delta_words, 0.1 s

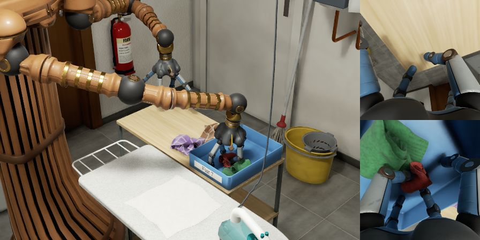R 168 1231 1735, -11 98 13, -64 -17 74, 16, tips 0 -33 178, 77 0 179, -2 3 178, -77 0 179. L -86 1145 2161, 0 100 0, -50 0 -87, 34, tips 0 27 179, 146 0 157, 0 -27 179, -146 0 158. Base. Camera 2124, -1 52 86, 100 2 0

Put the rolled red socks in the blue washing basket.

R left 1 down 2 tipaway 0 open 7t500499501i500500500m502506502r500500500 L right 0 tipaway 0 open 1i500500500m500500500r500500500 B500500500
